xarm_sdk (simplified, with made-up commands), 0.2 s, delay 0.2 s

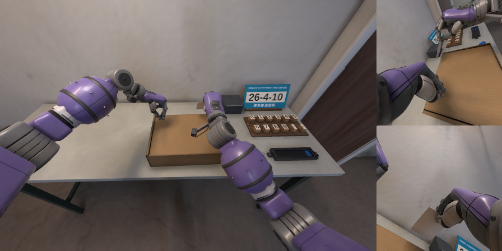R 616 -81 1029, 78 1 -63, 63 2 78, 0, tips 15 44 123, 23 54 125, 6 54 125, -10 43 56. L 585 123 977, -9 -7 -99, -60 80 0, 0, tips 15 -41 124, 24 -50 125, 6 -50 125, -10 -41 60. Base. Head 0 46. Camera 133 0 1385, 70 0 -72, 0 -100 0
right.set_servo_cartesian([616.0, -80.7, 1028.9, 128.9, 0.6, 91.5])
right.set_gripper_position(0)
right.move_thumb(14.8, 43.6, 122.8)
right.move_index(22.8, 53.7, 124.7)
right.move_middle(6.4, 53.8, 124.8)
right.move_ring(-10.0, 43.0, 55.9)
left.set_servo_cartesian([584.8, 122.6, 976.7, 180.0, -6.3, -143.3])
left.set_gripper_position(0)
left.move_thumb(15.0, -41.4, 123.7)
left.move_index(24.0, -50.0, 125.1)
left.move_middle(6.0, -49.8, 125.0)
left.move_ring(-10.2, -41.3, 60.4)
base.move(0.0, 0.0, 0.0)
head.move(0.0, 45.9)

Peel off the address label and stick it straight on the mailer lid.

right.set_servo_cartesian([551.3, -15.3, 1024.3, 127.3, 0.6, 91.7])
right.move_thumb(16.5, 56.4, 117.7)
right.move_index(21.4, 43.8, 120.6)
right.move_middle(5.8, 44.1, 119.3)
right.move_ring(-10.0, 42.6, 56.1)
left.set_servo_cartesian([587.3, 117.8, 972.2, 180.0, -5.3, -145.0])
left.move_thumb(15.1, -44.6, 122.6)
left.move_index(22.7, -48.2, 124.1)
left.move_middle(6.2, -48.5, 124.4)
left.move_ring(-10.2, -41.3, 60.5)
